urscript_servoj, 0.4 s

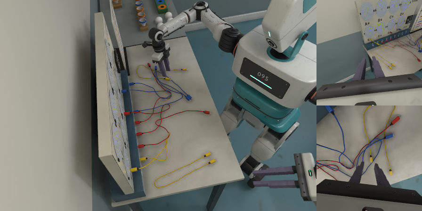R joints 102 115 -104 113 -87 93 66, 221 -518 78, -6 16 -98, -93 -37 0, 40. L joints 142 90 -127 125 -64 44 -21, 464 227 307, 56 -66 -50, -76 -64 0, 24. Torso joints 344. Base. Camera 829 247 1087, -33 -49 -81, -76 65 -8
servoj([1.7798, 2.0129, -1.8143, 1.9695, -1.5140, 1.6247, 1.1593]) # right
rq_move(176) # right
servoj([2.4717, 1.5709, -2.2212, 2.1733, -1.1121, 0.7711, -0.3607]) # left
rq_move(207) # left
set_torso([0.344])
set_base([0.000, 0.000, 0.0000])

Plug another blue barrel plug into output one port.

servoj([1.7836, 2.0414, -1.7423, 2.0917, -1.5612, 1.6994, 0.9029]) # right
rq_move(207) # right
servoj([2.4733, 1.5708, -2.2195, 2.1730, -1.1111, 0.7733, -0.3592]) # left
set_torso([0.343])
set_base([0.000, 0.000, 0.0001])
